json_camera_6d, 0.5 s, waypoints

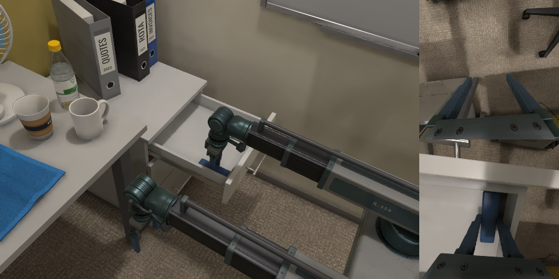R 18 104 1242, -8 69 72, -48 61 -64, 35. L -189 293 1038, -7 69 72, -51 60 -62, 80. Camera 1476, 7 -69 -72
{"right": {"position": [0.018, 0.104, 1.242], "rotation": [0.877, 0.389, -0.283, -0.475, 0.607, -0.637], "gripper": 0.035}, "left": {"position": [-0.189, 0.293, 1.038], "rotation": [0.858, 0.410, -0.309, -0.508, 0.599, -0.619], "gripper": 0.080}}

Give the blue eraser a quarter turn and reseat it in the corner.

{"right": {"position": [0.017, 0.106, 1.240], "rotation": [0.868, 0.400, -0.294, -0.491, 0.605, -0.627], "gripper": 0.050}, "left": {"position": [-0.189, 0.293, 1.038], "rotation": [0.858, 0.410, -0.309, -0.508, 0.598, -0.619], "gripper": 0.080}}
